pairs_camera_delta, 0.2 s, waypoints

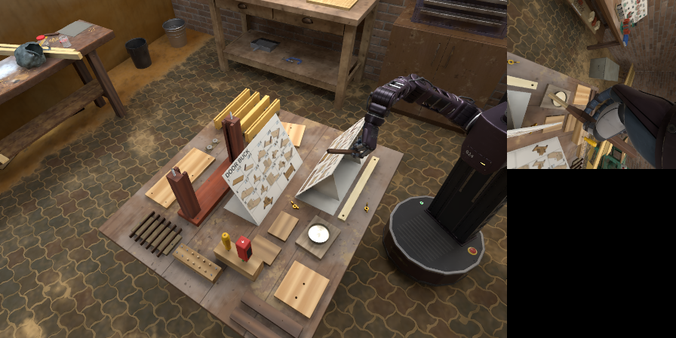R 357 -62 1131, -55 46 70, 20 89 -42, 8, tips 10 30 103, 21 50 104, 1 51 104, -8 34 48, -16 30 49. Base. Camera 1232, -8 -64 -77

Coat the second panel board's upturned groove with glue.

position x=+0 y=-1 z=+0 rotation rx=-0.1 ry=+0.0 rz=+0.1 grip=-8 thumb thumb_x=+4 thumb_y=+30 thumb_z=-17 index index_x=-4 index_y=-16 index_z=-7 middle middle_x=+3 middle_y=-15 middle_z=-8 ring ring_x=+0 ring_y=+0 ring_z=+0 little little_x=+1 little_y=+1 little_z=+0 | base forward=+31 left=+31 turn_left=-0.9
